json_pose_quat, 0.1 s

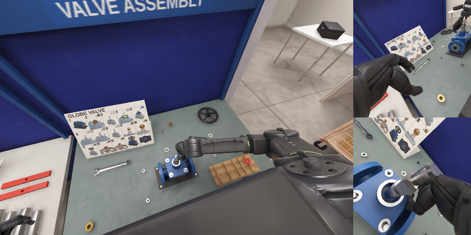R 355 -124 135, -22 -1 -98, 96 16 -22, 5, tips 15 26 90, 17 48 92, 6 38 53, -8 36 47, -18 35 43. L 225 444 260, 0 -40 -92, -93 34 -14, 47, tips 13 -10 104, 20 -69 105, 5 -69 105, -8 -34 55, -18 -33 50. Base. Head -18 53. Camera 122 -22 802, 57 -19 -80, -31 -95 0
{"right": {"position": [0.355, -0.124, 0.135], "rotation": [0.081, -0.643, -0.758, 0.073], "gripper": 0.005, "thumb": [0.015, 0.026, 0.090], "index": [0.017, 0.048, 0.092], "middle": [0.006, 0.038, 0.053], "ring": [-0.008, 0.036, 0.047], "little": [-0.018, 0.035, 0.043]}, "left": {"position": [0.225, 0.444, 0.260], "rotation": [0.117, 0.550, -0.810, 0.168], "gripper": 0.047, "thumb": [0.013, -0.010, 0.104], "index": [0.020, -0.069, 0.105], "middle": [0.005, -0.069, 0.105], "ring": [-0.008, -0.034, 0.055], "little": [-0.018, -0.033, 0.050]}, "base": [0.000, 0.000, 0.000], "head": [-0.317, 0.924]}

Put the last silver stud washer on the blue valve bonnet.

{"right": {"position": [0.355, -0.124, 0.132], "rotation": [0.033, -0.645, -0.763, 0.017], "gripper": 0.000, "thumb": [0.015, 0.034, 0.087], "index": [0.017, 0.041, 0.088], "ring": [-0.008, 0.036, 0.048]}, "left": {"gripper": 0.046, "thumb": [0.013, -0.009, 0.104], "middle": [0.005, -0.068, 0.105], "ring": [-0.008, -0.034, 0.056], "little": [-0.017, -0.032, 0.050]}}
